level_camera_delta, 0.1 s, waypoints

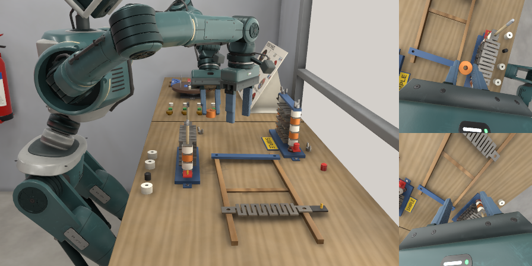R 102 286 943, 0 100 0, -59 0 -80, 66. L 38 327 1115, 5 87 -49, -99 0 -10, 29. Base. Camera 490, 0 34 94, 100 -1 0

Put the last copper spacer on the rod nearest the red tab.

R525561435501464500500 L450465425500501500471 B500500500
